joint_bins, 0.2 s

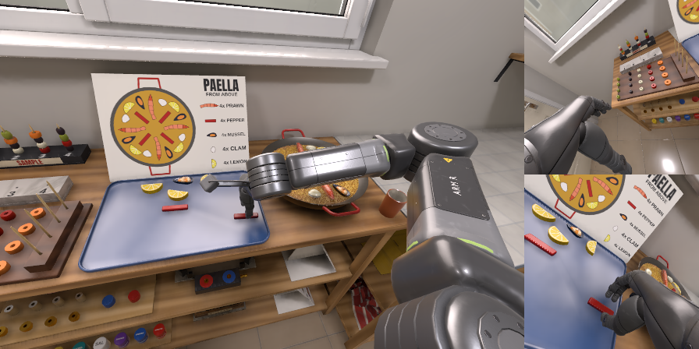R joints 108 69 -107 133 50 -85 97, 437 -300 42, -1 0 -100, 87 -49 -1, 27, tips 15 26 124, 24 68 126, 7 68 125, -10 40 66, -22 39 59. L joints 74 76 -27 112 80 -97 28, 443 400 240, 0 0 -100, -100 0 0, 96, tips 15 12 123, 21 -106 124, 4 -106 125, -13 -107 122, -28 -104 102. Torso joints 193. Base. Head -39 34. Camera 136 -55 486, 56 -52 -64, -62 -78 9

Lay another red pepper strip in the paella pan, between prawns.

120 128 125 128 117 132 134 56 128 131 128 128 124 128 128 125 128 128 128 128 128 128 128 128 128 128 128 128 128 128 255 128 128 128 128 128 128 128 128 128 128 128 128 128 128 128 128 128 128 128 128 128
